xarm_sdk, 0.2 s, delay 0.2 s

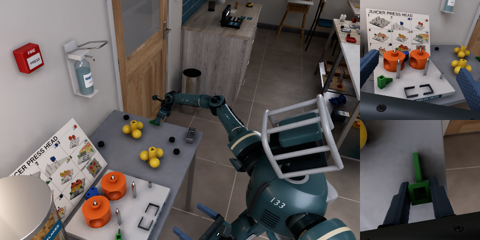R 251 -833 34, 33 -24 -91, -54 -84 2, 27. L 400 -3 301, 48 -87 -7, -87 -48 -7, 110. Base. Camera 630 425 1078, -30 -72 -62, -93 36 4
right.set_servo_cartesian([251.3, -833.3, 33.9, 178.7, -24.2, -32.2])
right.set_gripper_position(209)
left.set_servo_cartesian([400.0, -2.9, 301.4, -133.5, -84.2, -107.7])
left.set_gripper_position(850)
base.move(0.0, 0.0, 0.0)

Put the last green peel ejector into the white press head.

right.set_servo_cartesian([251.4, -833.4, 36.1, 179.1, -24.5, -32.3])
right.set_gripper_position(5)
left.set_servo_cartesian([399.9, -2.9, 301.4, -133.5, -84.2, -107.6])
base.move(0.0, -0.2, 0.0)
